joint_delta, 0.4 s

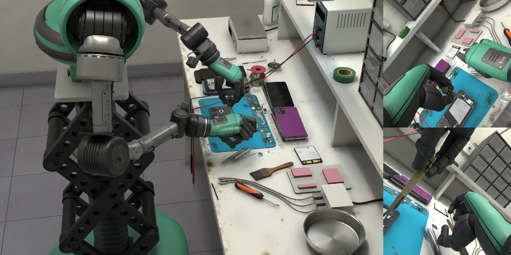R joints -7 32 -49 108 112 50 -86, 398 -94 815, 62 1 -79, 79 2 62, 16, tips 17 25 106, 17 68 107, 6 44 74, -10 41 66, -21 39 60. L joints 31 35 -66 124 11 -78 52, 358 7 888, 1 1 -100, -93 37 0, 4, tips 14 -38 124, 24 -57 125, 6 -58 124, -10 -43 56, -22 -42 51. Torso joints 340. Base. Camera 75 -1509 1888, 9 81 -58, 99 -12 -1

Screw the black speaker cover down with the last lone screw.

R500500500500501500499500t500499501i500500500m500500500r500500500l500500500 L503520499505522530471496t501489497i499506498m500504498r500500500l500500500 B500500500
